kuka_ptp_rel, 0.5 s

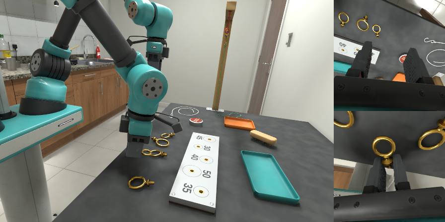R joints -19 48 106 -24 46 14, 576 -82 55, -17 -4 -99, 46 -89 -4, 16. L joints -17 22 114 -19 51 39, 534 180 234, -1 -9 -100, -17 98 -8, 55. Camera 773 -498 331, -24 91 -33, 96 28 6

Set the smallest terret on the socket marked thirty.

R: PTP_REL {A1 1.92, A2 -4.01, A3 -2.93, A4 22.80, A5 -6.39, A6 -46.69}
R: GRIP(0.0)
L: PTP_REL {A1 1.59, A2 5.62, A3 -8.48, A4 24.58, A5 -3.72, A6 20.86}
L: GRIP(52.4)
